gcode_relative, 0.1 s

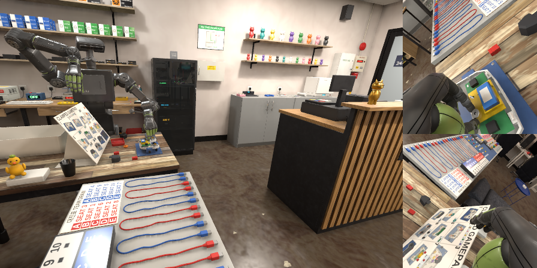R 424 -44 1107, 0 0 -100, 100 0 0, 96, tips 15 -12 123, 21 106 124, 4 106 125, -13 107 122, -28 104 102. L 563 314 804, -2 1 -100, -100 2 2, 3, tips 14 -35 123, 16 -61 124, 7 -44 66, -9 -40 59, -22 -39 53. Base. Camera 1747 138 1244, -86 40 -32, 41 91 4

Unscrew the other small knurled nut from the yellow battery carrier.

T2 G91 G1 X0.9 Y-0.4 Z-0.2 A0.1 B0.1 C-10.7 S5.5
T2 M100 (middle) 0.0 0.0 4.0
T2 M100 (ring) -0.5 0.0 3.4
T2 M100 (little) 0.4 0.0 3.0
